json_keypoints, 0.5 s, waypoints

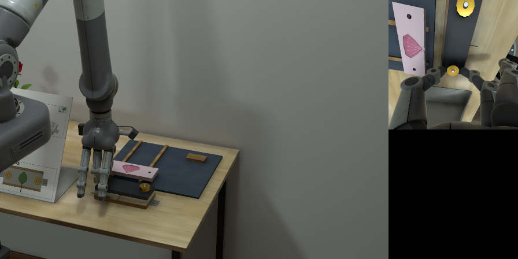R 429 -14 826, 0 0 -100, -95 -30 0, 33, tips 0 -30 176, 30 108 170, 0 27 178, -30 105 171. Camera -827 -979 1801, 78 42 -47, 48 -88 2
{"arm": {"points": [429.6, -13.5, 946.4, 454.6, -5.6, 826.3, 403.8, -21.4, 826.5], "thumb": [0.0, -30.0, 176.1], "index": [30.3, 107.6, 169.9], "middle": [0.0, 26.5, 178.4], "ring": [-30.3, 105.2, 171.4]}}

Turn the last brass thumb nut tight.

{"arm": {"points": [429.9, -15.0, 943.5, 438.2, 4.8, 823.5, 420.8, -34.5, 823.5], "thumb": [0.0, -25.1, 176.1], "index": [30.3, 124.8, 156.8], "middle": [0.0, 21.8, 178.4], "ring": [-30.3, 124.6, 156.5]}}
